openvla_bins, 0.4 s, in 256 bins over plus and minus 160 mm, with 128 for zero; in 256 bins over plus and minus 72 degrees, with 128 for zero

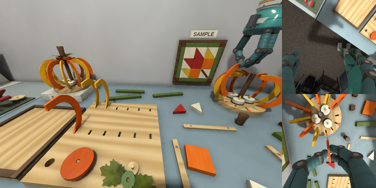R 367 -113 336, -6 90 43, 7 43 -90, 0, tips 0 -9 145, 12 7 147, -12 9 146. L -417 -35 -106, 0 88 48, 90 -21 38, 126, tips 0 75 145, 12 -74 147, -12 -74 147. Base. Head -25 29. Camera 235, 0 -88 -48

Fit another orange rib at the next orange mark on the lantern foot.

145 138 140 128 124 125 0 128 128 128 128 128 128 128 128 128 128 128 128 128 128 128 255 128 128 128 128 128 128 128 128 128 128 128 128 128 128
